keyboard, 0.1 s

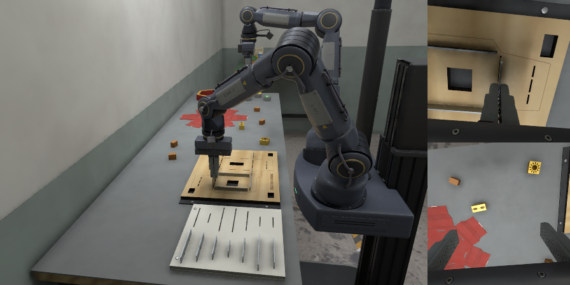R 145 236 1422, 0 100 0, -17 0 -99, 110. L -11 479 932, 0 100 0, -99 0 15, 1. Base. Camera 512, -1 37 93, 100 3 0

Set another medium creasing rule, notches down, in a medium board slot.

L> f2 x1
